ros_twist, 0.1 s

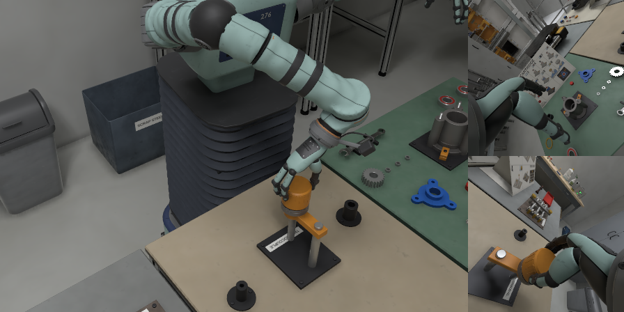R 556 -173 182, 0 0 -100, -13 -99 0, 50, tips 14 9 105, 19 71 105, 3 72 105. L 373 389 350, 0 0 -100, -100 0 0, 81, tips 13 10 103, 18 -89 104, 3 -90 105. Base. Camera 1123 -684 925, -64 40 -66, 53 85 1

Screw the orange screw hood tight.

right_twist: {linear: {x: 0.003, y: -0.009, z: 0.000}, angular: {x: 0.01, y: 0.01, z: -1.96}}
right_gripper: {position: 0.035}
right_thumb: {thumb_x: 0.000, thumb_y: 0.000, thumb_z: 0.000}
right_index: {index_x: 0.000, index_y: 0.000, index_z: 0.000}
right_middle: {middle_x: 0.000, middle_y: 0.000, middle_z: 0.000}
left_twist: {linear: {x: 0.000, y: 0.000, z: 0.000}, angular: {x: 0.00, y: 0.00, z: 0.00}}
left_gripper: {position: 0.081}
left_thumb: {thumb_x: 0.000, thumb_y: 0.000, thumb_z: 0.000}
left_index: {index_x: 0.000, index_y: 0.000, index_z: 0.000}
left_middle: {middle_x: 0.000, middle_y: 0.000, middle_z: 0.000}
cmd_vel: {linear: {x: 0.000, y: 0.000}, angular: {z: 0.00}}
